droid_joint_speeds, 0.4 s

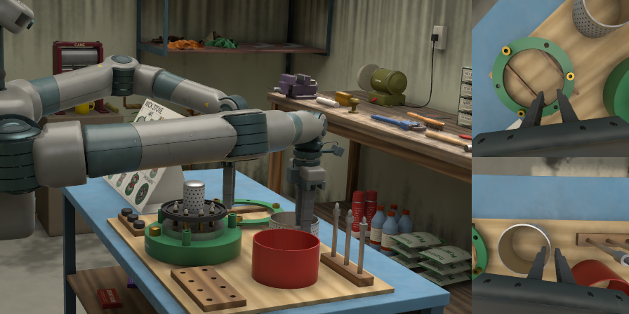R joints 96 10 -103 54 -78 84 -130, 769 -77 66, 0 0 -100, -12 -99 0, 22. L joints 102 31 -110 83 -79 78 -163, 694 209 61, 0 0 -100, -53 -85 0, 33. Torso joints 625. Base. Camera -115 -1632 646, 40 89 -22, 92 -40 4

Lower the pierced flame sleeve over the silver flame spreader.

[0.00, 0.00, 0.00, 0.00, 0.00, 0.00, 0.02, 1.00, 0.00, 0.00, 0.00, 0.00, 0.00, 0.00, 0.00, 0.74, 0.000, 0.000, 0.000, 0.000]
